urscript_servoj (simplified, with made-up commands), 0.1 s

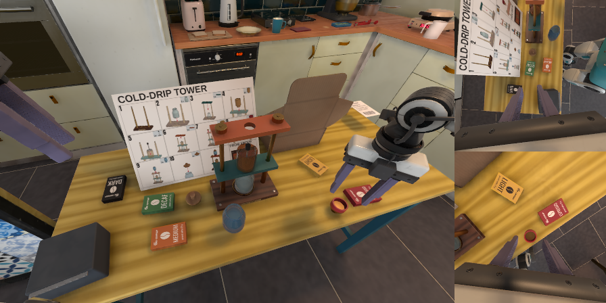R joints 113 51 -124 105 -80 71 69, 451 -275 95, 0 0 -100, -36 -93 0, 66. L joints 134 82 -102 120 -65 102 -13, 342 336 294, 12 -17 -98, -82 -57 -1, 38. Torso joints 332. Base. Head 8 46. Camera 150 11 522, 69 10 -72, 14 -99 0
right: servoj([1.9735, 0.8947, -2.1729, 1.8355, -1.3960, 1.2405, 1.2059])
right: rq_move(124)
left: servoj([2.3446, 1.4390, -1.7777, 2.0917, -1.1361, 1.7885, -0.2270])
left: rq_move(179)
set_torso([0.332])
set_base([0.000, 0.000, 0.0000])
set_head([0.1391, 0.8030])

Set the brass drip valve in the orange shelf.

right: servoj([1.9453, 0.8900, -2.1801, 1.8309, -1.4168, 1.2144, 1.2112])
left: servoj([2.3439, 1.4372, -1.7779, 2.0905, -1.1357, 1.7887, -0.2284])
set_head([0.1374, 0.8028])
